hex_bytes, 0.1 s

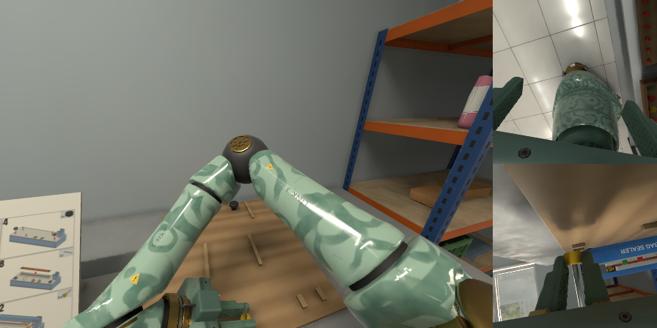R -3 367 183, 78 54 32, -38 0 92, 16. L -368 359 -223, 6 100 -5, 25 3 97, 110. Base. Head -46 20. Camera 422, 0 35 94, 100 0 0

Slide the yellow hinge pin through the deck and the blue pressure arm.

7547FB792800800800FFF800800800800800800000800800800800800
